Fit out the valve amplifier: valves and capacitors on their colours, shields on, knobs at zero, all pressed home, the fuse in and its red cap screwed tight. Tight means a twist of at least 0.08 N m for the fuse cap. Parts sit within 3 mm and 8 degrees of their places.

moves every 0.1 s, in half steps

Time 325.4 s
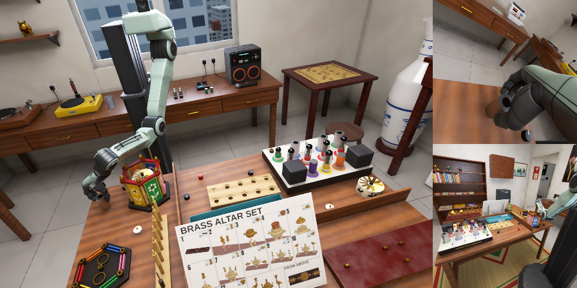C534 R348692435500600500405500532049t519523649i531590650m508591650r487549580e407647510

R503502501
hold
hold
hold
Rt500504500i500496500m500497500
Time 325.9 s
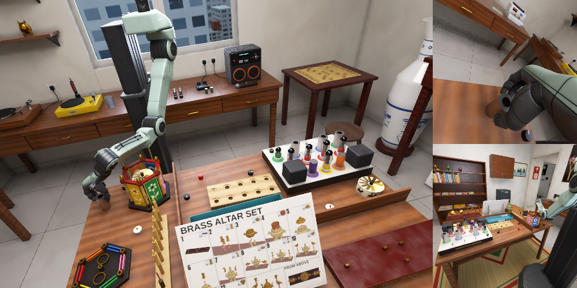C534 R348692435500600500405500532049t519522649i531590650m508591650r487549580e407648510

Rt500505500i500495500m500495500
Rt500505500i500495500
Rt500504500i500495500m500495500
Rt500504500i500495500m500495500
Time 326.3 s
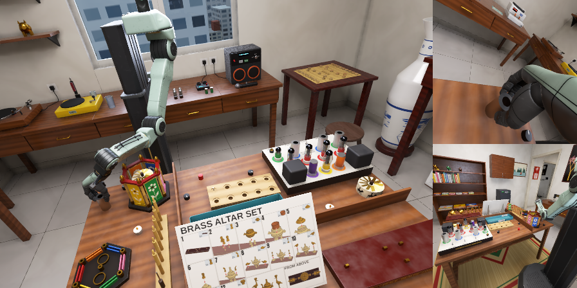C534 R348692435500600500405500532039t520527649i531585650m508586650r487549580e407648510

Rt500499500i500499500m500495500
Ri500501500m500499500
Rt501513497i499494498m500496498r500500498
Rt502526493i499488497m500491496r500500496
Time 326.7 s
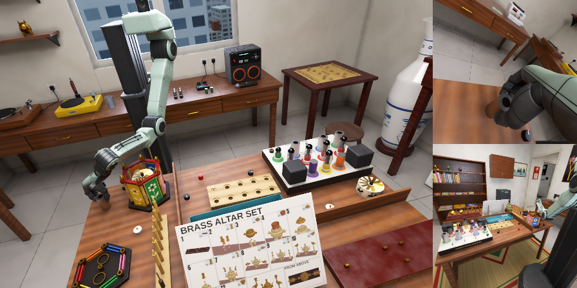C534 R348692435500600500405500532038t520527649i531583650m508583650r487549580e407648510

Rt502523495i499489498m500492497
R502492499i499489498m499491497r500500496
R502478499t502522494i498488497m499490497r500500497
R511462492500494500500r500500497
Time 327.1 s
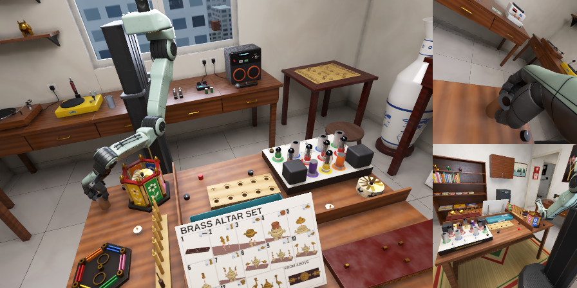C534 R348690435500600500405500532035t519529648i531583650m508583649r487549575e407647510

R527446479500488500500r500500497
R548440466500482500500t502523494r500501497
R566446454500474500500
R578452450502470499500t502524494i498487497m500489497r500501497
